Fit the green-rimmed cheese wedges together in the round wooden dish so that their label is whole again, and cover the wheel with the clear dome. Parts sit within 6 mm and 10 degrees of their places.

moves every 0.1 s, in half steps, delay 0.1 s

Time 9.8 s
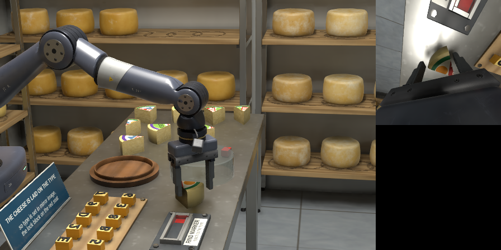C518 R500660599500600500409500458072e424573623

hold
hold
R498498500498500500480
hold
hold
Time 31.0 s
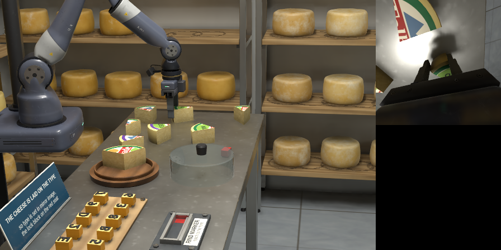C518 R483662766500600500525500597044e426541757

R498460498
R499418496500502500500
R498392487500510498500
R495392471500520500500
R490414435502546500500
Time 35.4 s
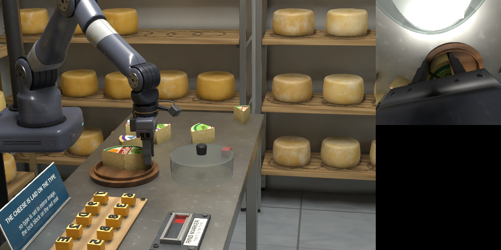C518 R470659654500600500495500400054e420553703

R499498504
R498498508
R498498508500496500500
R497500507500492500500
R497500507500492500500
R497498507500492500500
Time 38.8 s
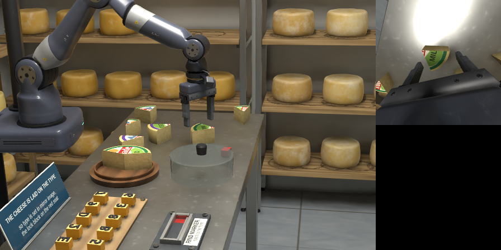C518 R505650709500600500424500435085e434551731

R498498500
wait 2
R500512500
R502526500500498500500
R500538500
R498540502
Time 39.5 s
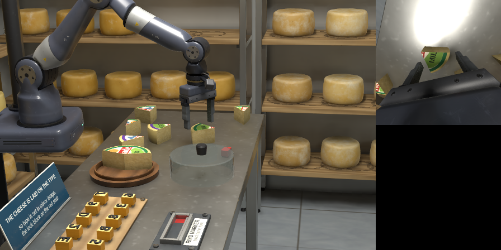C518 R505654709500600500424500435085e436553730

R498536500
R498526500
R498514500
hold
hold
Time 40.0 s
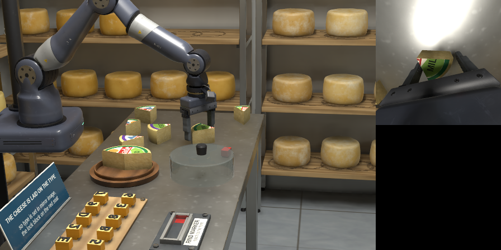C518 R505662709500600500424500435085e439555729

R498498500498500500480
hold
hold
hold
hold
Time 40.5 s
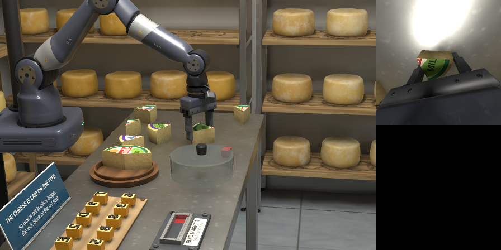C518 R505662709500600499424499435069e439555730

hold
R498458500
R498416500502498500500
R493390493502490500500
R486388479500478500500
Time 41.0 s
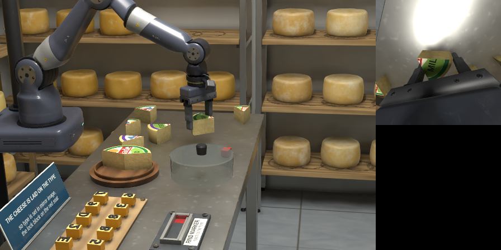C518 R505651709500600500425500433068e436552730

R472412454500448500500
R456446432500420500500
R448474419500406500500
R448490419498402500500
R449498417498402500500
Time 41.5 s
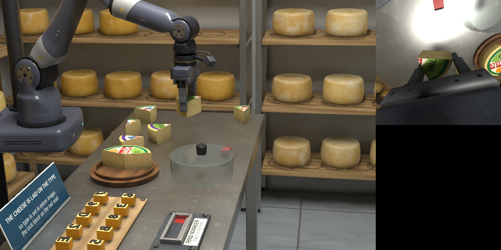C518 R496634693500600501478501402068e425544727

R449498417498402502500
R448498419498402502500
R448498419498400500500
R447498418498400500500
R448498419498404502500
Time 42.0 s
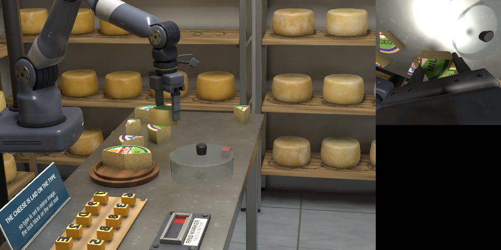C518 R481634669500600500571500429068e418544716

R448500419498402502500
R448504419500402502500
R450520421500404502500
R453536426498410500500
R464542444498430500500
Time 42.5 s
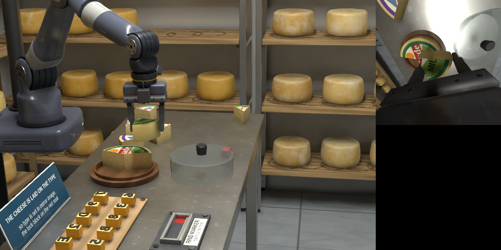C518 R468639647500600500599500510068e415549705

R476536465498454500500
R489522486498476500500
hold
hold
hold
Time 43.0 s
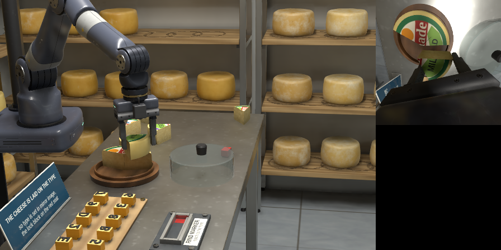C518 R465644642501600500595500532068e414551701

hold
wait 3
R499514504500502502500
R499532506
R496544509
R496546509
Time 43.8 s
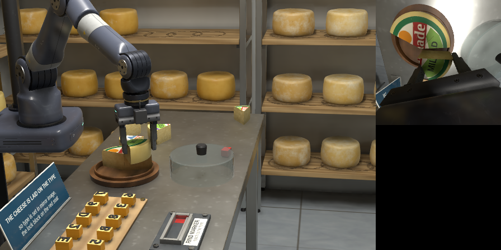C518 R465649643499600500595501530068e415552701

R497544507
R497538504500500500509
R498522502
hold
hold
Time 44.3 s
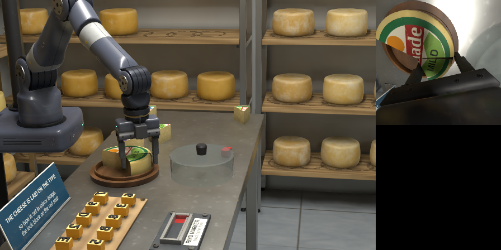C518 R464659644499600500595501530077e417555698

R500498498
R508498479500498500500
R515500464
R513500474500494498500
R509498494500492498500
R505496505500492500500
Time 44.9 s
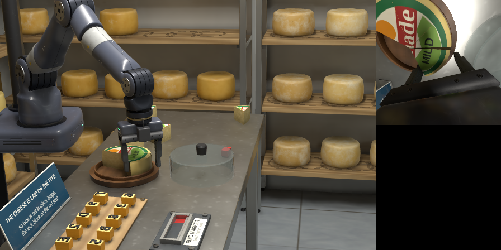C518 R467659639500600500594500534077e419559695

R505498507500492500500
hold
hold
hold
R496466499
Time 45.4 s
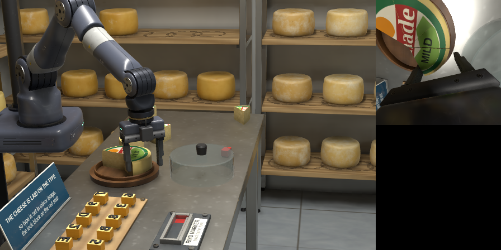C518 R468659640500600500593500538077e419559696

R499434506500502500490
R522438543500508500500
R548464587500514500500
R562482610500518500500
R565490615500520500500
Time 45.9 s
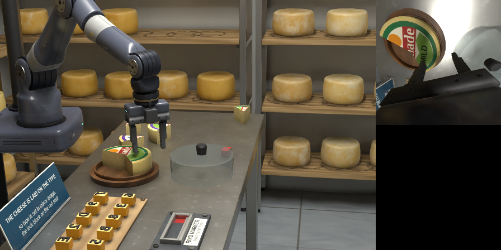C518 R474647651500600500595500531067e420551706

R567496617500520500500
R565498615502520500500
R567498615502520498500
R565500615500520498500
R565500616500520500500
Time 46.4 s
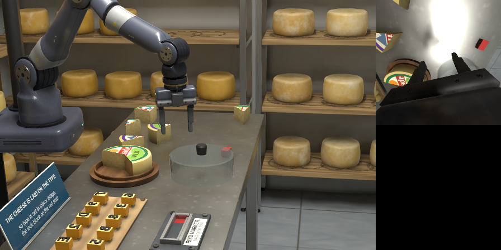C518 R493647682500600500599500512067e428549721

R566498613502520500500
R566498613502520498500
R564500612500520498500
R565500616500520498500
R565498615502520500500
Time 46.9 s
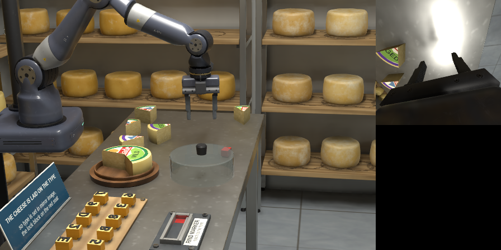C518 R511647713500600499600500493067e438553734

R565498615502520500500
R567500615502520498500
R563498614500518498500
R564498612500518498500
R564504612502520500500
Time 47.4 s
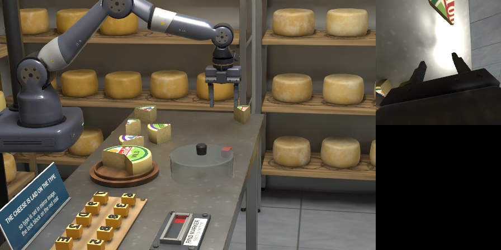C518 R529647744500600499597500475067e450565749

R560512603502520500500
R545516582500514498500
R531514553500508498500
R514506523502504498500
R503502505
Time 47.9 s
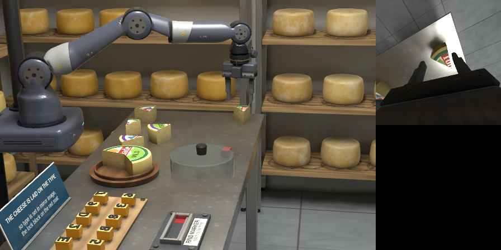C518 R542650766499600500593500463067e459583758

hold
hold
hold
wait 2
R497498495
hold
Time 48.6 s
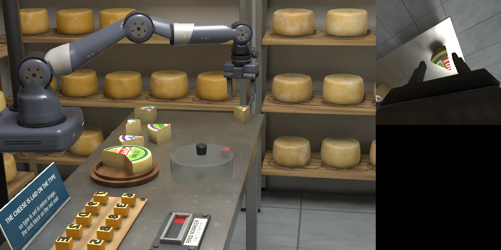C518 R542650766500600500593500462067e458582757

hold
hold
R498510502
R500524502
R500538502
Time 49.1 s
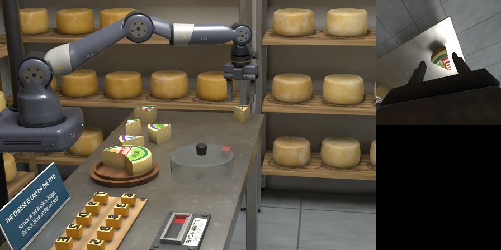C518 R542653766500600500593500462067e459583758

R500542500
R498538500
R498526500
R498512500
hold
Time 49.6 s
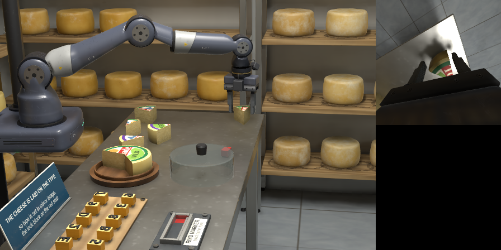C518 R542661766500600500593500462067e460586758

hold
R496498497500500500480
hold
hold
hold
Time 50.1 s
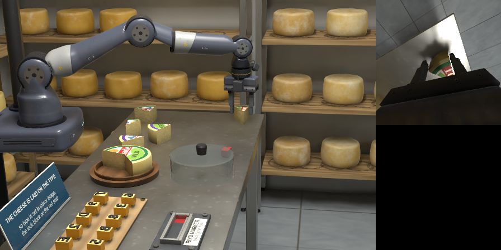C518 R542662766500600500593500462053e460586758

hold
hold
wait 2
R498458500
R497418495498504500500
R483400474498518500500
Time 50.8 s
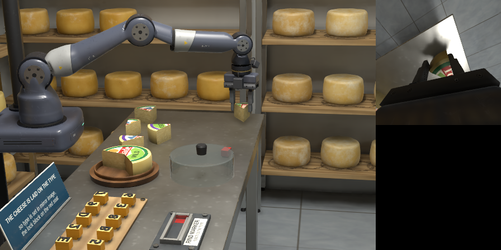C518 R542656766500600500593500462050e459585758

R463418448500534500500
R446448420502552500500
R433476402502566500500
R427492394500572500500
R425496392500574500500
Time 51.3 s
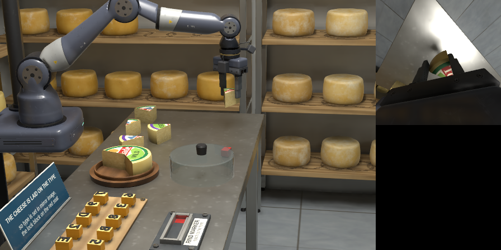C518 R528641745500600500563500422050e446561747

R425498392500572500500
R427498394500572502500
R427496394500574502500
R427498394500572500500
R427498394500572500500
